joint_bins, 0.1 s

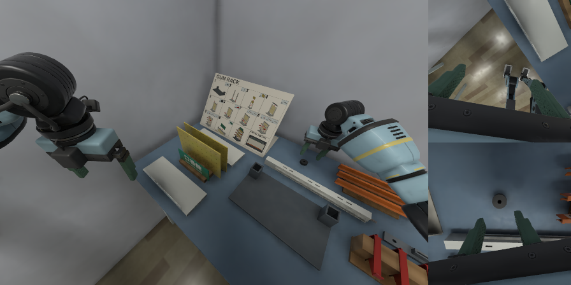R joints 87 41 -39 73 56 -102 45, 615 -401 81, 6 0 -100, -49 -87 -3, 50. L joints 133 57 -85 124 -77 101 -114, 415 254 239, -1 4 -100, -3 -100 -4, 110. Torso joints 340. Base. Head 0 43. Camera 219 0 525, 73 0 -69, 0 -100 0

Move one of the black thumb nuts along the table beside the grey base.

130 124 127 117 125 129 132 115 128 128 128 128 128 128 128 255 128 128 128 128 128 128
